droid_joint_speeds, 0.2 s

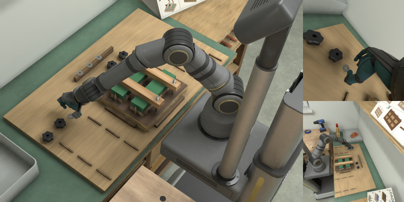R joints -35 36 2 99 -59 26 86, 506 268 46, 0 0 -100, 100 0 0, 21, tips 13 16 90, 14 63 92, 5 37 63. Torso joints 495. Base. Camera -244 928 1326, 34 -53 -78, -80 -59 6

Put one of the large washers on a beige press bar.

[-0.23, 0.23, -0.26, -0.02, -0.28, -0.17, 0.46, 0.74, 0.000, 0.000, 0.000, 0.000, 0.000, 0.000, 0.000, 0.000, 0.000, 0.000, 0.000, 0.000, 0.00]
